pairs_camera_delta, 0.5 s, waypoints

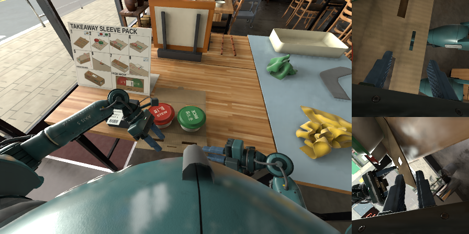R 112 128 502, -82 -3 56, 20 92 33, 18. L -60 93 516, 58 72 37, -10 51 -85, 55. Base. Head 7 52. Camera 507, 0 -62 -79

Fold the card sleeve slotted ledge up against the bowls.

R: position x=+0 y=-1 z=+0 rotation rx=+0.1 ry=+0.0 rz=+0.0 grip=-18 | L: position x=+0 y=+0 z=+0 rotation rx=+0.0 ry=-0.1 rz=+0.0 grip=-4 | base forward=+0 left=+0 turn_left=+0.0
